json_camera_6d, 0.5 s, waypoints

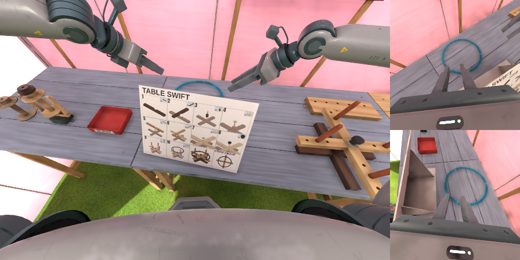R 156 -183 551, -58 18 80, 45 -74 50, 34. L -149 -233 516, 39 -2 92, 80 50 -33, 34. Base. Camera 578, 0 -56 -83
{"right": {"position": [0.156, -0.183, 0.551], "rotation": [-0.680, -0.645, -0.349, 0.450, -0.743, 0.495], "gripper": 0.034}, "left": {"position": [-0.149, -0.233, 0.516], "rotation": [0.449, -0.869, -0.210, 0.802, 0.495, -0.335], "gripper": 0.034}, "base": [0.000, 0.000, 0.000]}

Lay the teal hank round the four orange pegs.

{"right": {"position": [0.155, -0.196, 0.627], "rotation": [-0.384, -0.919, -0.093, 0.881, -0.395, 0.261], "gripper": 0.034}, "left": {"position": [-0.133, -0.283, 0.702], "rotation": [0.379, -0.924, -0.049, 0.889, 0.378, -0.259], "gripper": 0.034}, "base": [0.000, 0.000, 0.000]}
